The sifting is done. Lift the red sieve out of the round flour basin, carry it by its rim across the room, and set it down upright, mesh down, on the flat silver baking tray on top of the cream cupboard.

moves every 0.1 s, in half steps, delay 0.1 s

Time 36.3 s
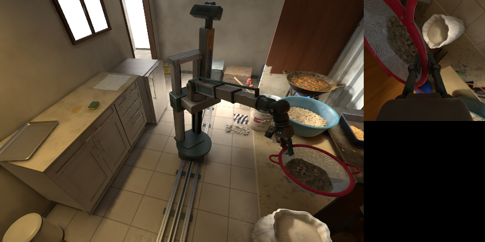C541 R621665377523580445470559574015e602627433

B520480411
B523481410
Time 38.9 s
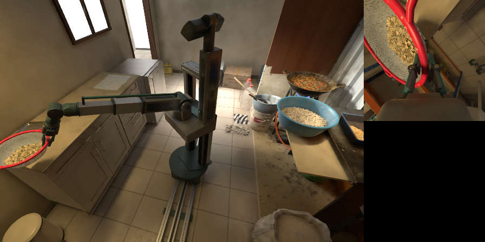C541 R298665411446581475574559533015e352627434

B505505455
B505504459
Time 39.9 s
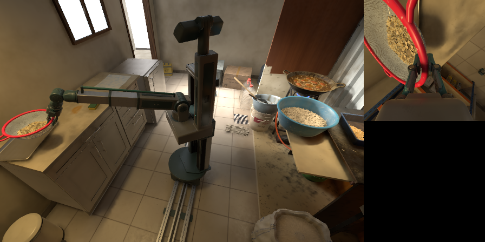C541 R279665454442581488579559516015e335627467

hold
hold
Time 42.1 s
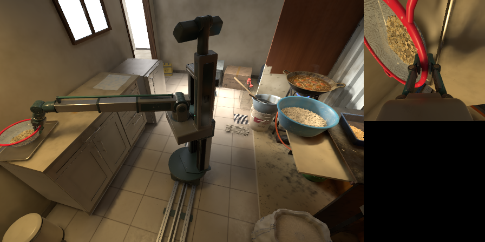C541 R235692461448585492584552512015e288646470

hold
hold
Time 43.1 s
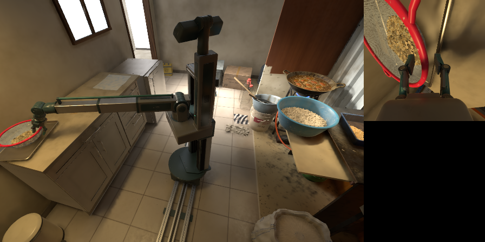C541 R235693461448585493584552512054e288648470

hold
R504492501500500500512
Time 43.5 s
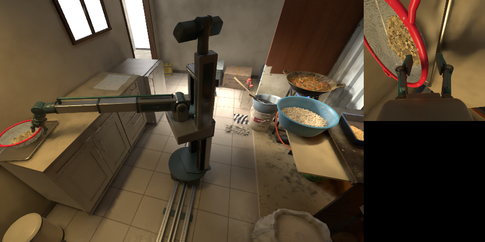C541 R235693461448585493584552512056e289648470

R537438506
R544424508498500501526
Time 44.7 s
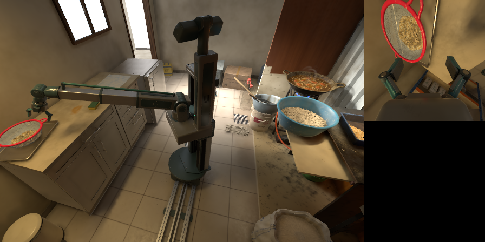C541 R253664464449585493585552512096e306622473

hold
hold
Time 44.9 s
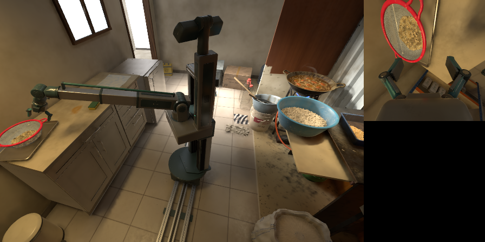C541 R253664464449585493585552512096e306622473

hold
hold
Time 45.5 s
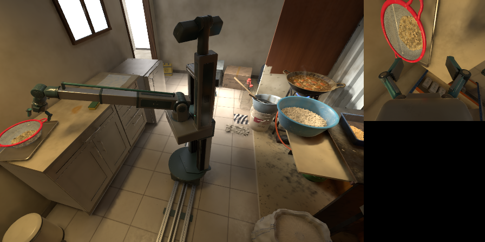C541 R253664464449585493585552512096e306622473

hold
hold
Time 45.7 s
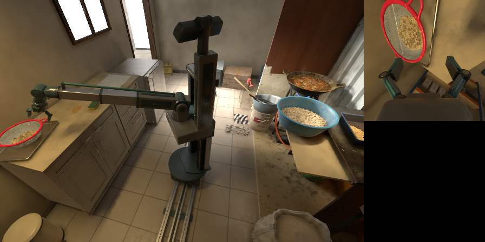C541 R253664464449585493585552512096e306622473

hold
hold
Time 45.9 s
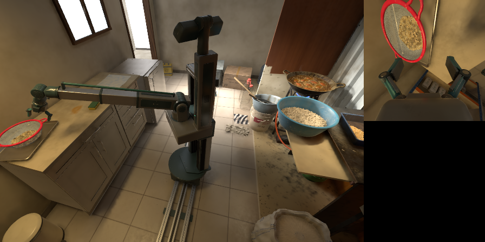C541 R253664464449585493585552512096e306622473

hold
hold
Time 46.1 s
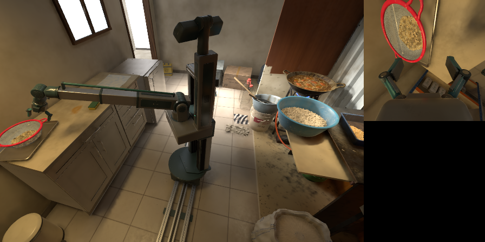C541 R253664464449585493585552512096e306622473

done
